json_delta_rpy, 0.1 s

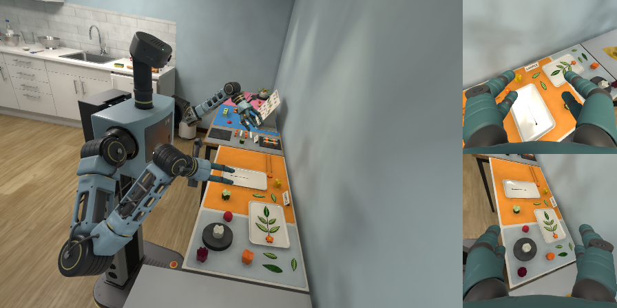R 371 -106 358, 32 74 -60, 93 -13 34, 112, tips 19 -66 131, 19 66 131, -19 66 131, -19 -66 131. L 423 392 362, 73 -31 -61, -34 -94 7, 71, tips 19 43 131, 19 -44 131, -19 -44 131, -19 44 131. Base. Camera 537 -728 827, -16 85 -51, 95 27 15

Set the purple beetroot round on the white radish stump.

{"left": {"position": {"x": 10.5, "y": -15.3, "z": -13.2}, "rotation": {"roll": 2.3, "pitch": -1.8, "yaw": -5.7}, "grip": 0.63, "thumb": {"thumb_x": 0.0, "thumb_y": -2.8, "thumb_z": 0.0}, "index": {"index_x": 0.0, "index_y": 2.5, "index_z": 0.0}, "middle": {"middle_x": 0.0, "middle_y": 2.5, "middle_z": 0.0}, "ring": {"ring_x": 0.0, "ring_y": -2.5, "ring_z": 0.0}}}
